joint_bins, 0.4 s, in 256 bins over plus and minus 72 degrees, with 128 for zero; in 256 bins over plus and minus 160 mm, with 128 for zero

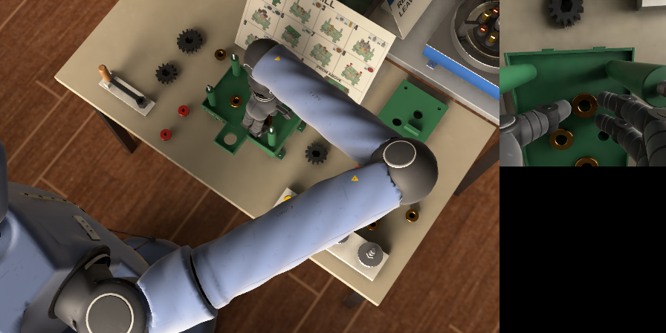R joints 99 31 -117 114 -67 -2 -4, 664 -119 873, -1 0 -100, -99 10 1, 30, tips 0 -26 174, 15 26 177, -15 27 177. Torso joints 739. Base. Camera 196 -504 2509, 19 20 -96, 59 -81 -5

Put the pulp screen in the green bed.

129 128 129 129 127 129 129 73 128 128 128 128 128 128 128 128 128 128 128 128 128
